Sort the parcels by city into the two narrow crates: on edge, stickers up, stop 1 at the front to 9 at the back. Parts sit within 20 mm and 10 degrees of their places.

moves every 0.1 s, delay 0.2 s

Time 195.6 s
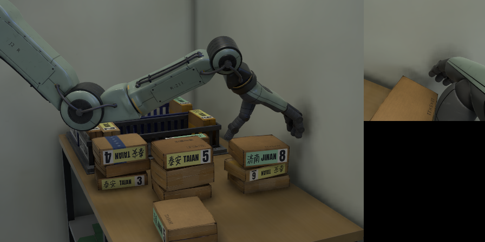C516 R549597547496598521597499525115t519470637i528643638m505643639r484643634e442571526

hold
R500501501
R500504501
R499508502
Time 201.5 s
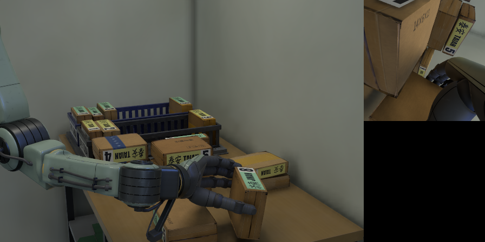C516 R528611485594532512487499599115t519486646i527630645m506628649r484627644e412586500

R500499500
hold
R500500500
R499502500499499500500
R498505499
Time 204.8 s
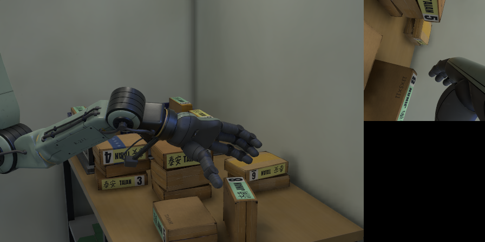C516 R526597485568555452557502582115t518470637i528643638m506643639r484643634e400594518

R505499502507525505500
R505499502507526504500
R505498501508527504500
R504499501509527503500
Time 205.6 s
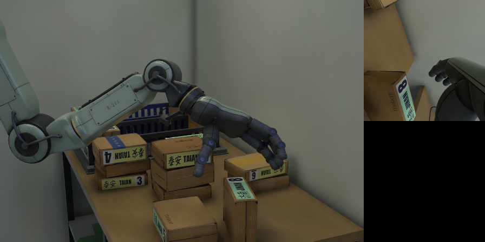C516 R527597486510575435599500515115t518470637i528643638m506643639r484643634e418587524

R504499499510530497500
R503499498510530497500
R503499498510530496500
R503499497509531494500
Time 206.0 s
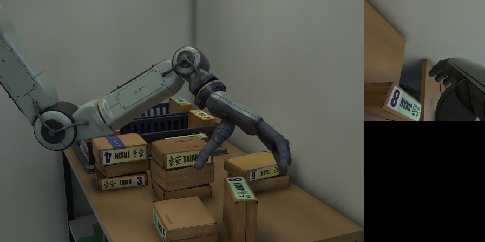C516 R528597486483585449595500468115t518470637i528643638m506643639r484643634e431580526

R502498497507530493500
R501498498507530493500
R501499498506530492500
R501499498505530491500
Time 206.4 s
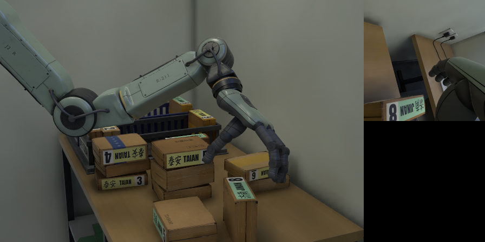C516 R529596486472592472570499428115t518470637i528643638m506643639r484643634e441572525

R500502498504529490500
R500507499503528491500
R500510500502522493500
R500511500500514495500
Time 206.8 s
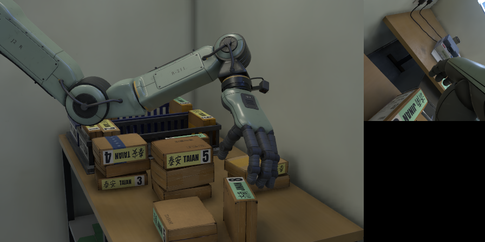C516 R529598486479597494525499403115t518470637i528643638m506643639r484643634e447566524

R500508500500508497500
R500503500
hold
hold
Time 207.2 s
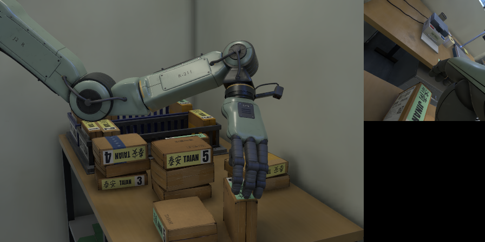C516 R529601486483599497510499401115t518470637i528643638m506643639r484643634e448565524

R499503500
R499507500
R498512500
R498516500500501500500
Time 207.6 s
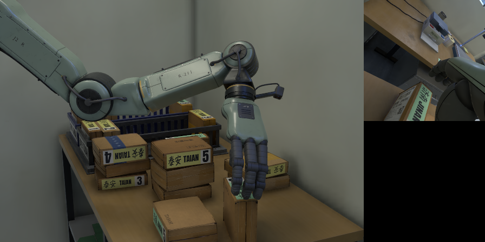C516 R529602486483598497510499401115t518470637i528643638m506643639r484643634e448566524

R498514500
R499508500
R500504500
R500501500
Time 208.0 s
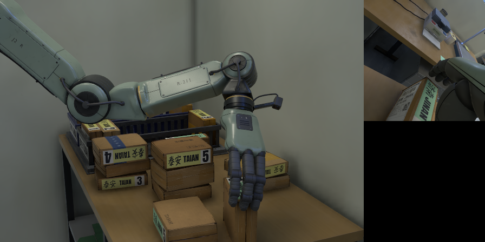C516 R528609486483598497509499400115t518470637i528643638m506643639r484643634e447567524

hold
Rt501502501i500497502m500498501r500499501
Rt501505503i500494504m500495504r500496504
Ri500494504r500495504
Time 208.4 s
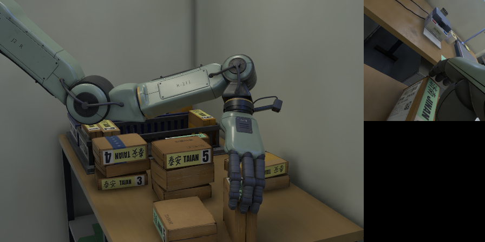C516 R528609486483598497510499400115t518470637i528642638m506643639r484643634e447567524

Ri500494504m500495504r500495504
Rt501502501i500495503m500495503r500494504
Rt501501501i500495503m500494503r500494504
Rt500502502i500497502m500495503r500494503
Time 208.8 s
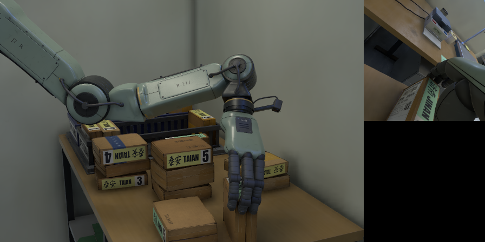C516 R528609486483598497510499400115t519475640i528635644m506636644r484637640e447567524

Rt500503502i500501500m500495503r500494503
Rt500504502i500501499m500496503r500495503
Rt500505503m500495503r500496503
Rm500495502r500495502
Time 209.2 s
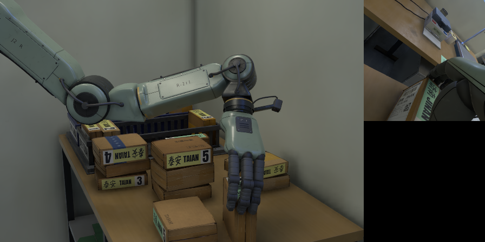C516 R528609486483598497510499400115t520479643i528634644m506630648r484629644e447567524

Rt500505503m499500500r500494501
Rt500504501i500498501m500498500r500499500
Rt500511502i499494502m500496500
Rt500516503i499491503m500492501
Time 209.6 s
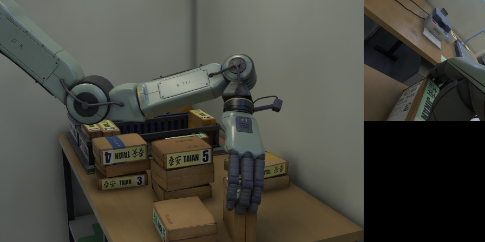C516 R528609486483598497510499400115t520482645i528633644m505630649r484624646e447567524

Rt499515503i500492503m500491501
Ri500491503m500489502
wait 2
R502494504500498500500i500492503
R504486509500494499500
